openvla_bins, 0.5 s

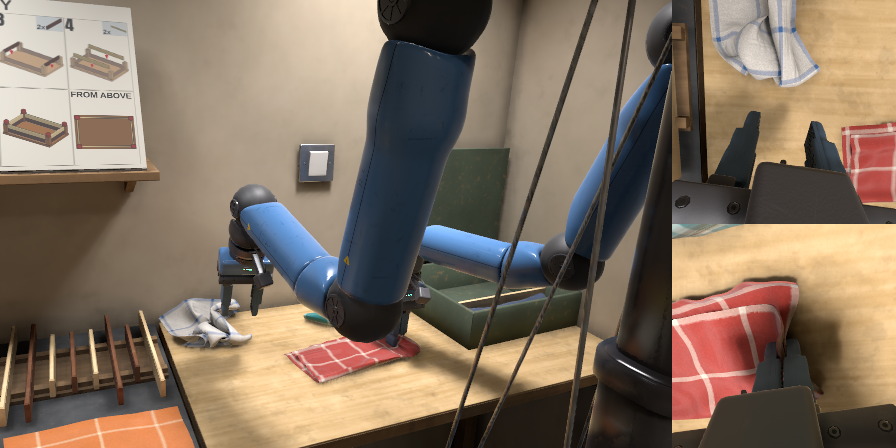R 123 240 1189, -10 97 24, 86 -3 51, 6. L -182 156 1074, -19 84 51, 95 3 31, 44. Base. Camera 549, 5 -96 -26

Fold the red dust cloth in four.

129 123 126 127 128 128 43 128 128 128 128 128 128 120 128 128 128
